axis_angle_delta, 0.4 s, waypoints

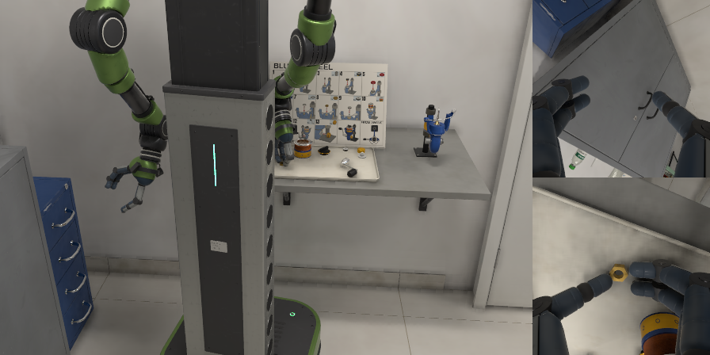R 292 -63 764, -6 -4 -100, 82 56 -7, 18, tips 0 -18 130, 12 17 130, -12 17 130. L -82 341 784, -23 66 -72, -54 -70 -47, 72, tips 0 45 145, 12 -44 146, -12 -44 146. Base. Camera -1352 -450 1567, 86 23 -45, 26 -97 0

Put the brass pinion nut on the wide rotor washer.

right position: 0.0 0.0 0.1; rotation: 0.05 -0.93 -0.38 0.1; gripper: 0.9; thumb: 0.0 0.5 0.0; index: 0.0 -0.4 0.1; middle: 0.0 -0.4 0.1
left position: 0.0 0.0 0.0; gripper: 7.3; thumb: 0.0 0.0 0.0; index: 0.0 0.0 0.0; middle: 0.0 0.0 0.0
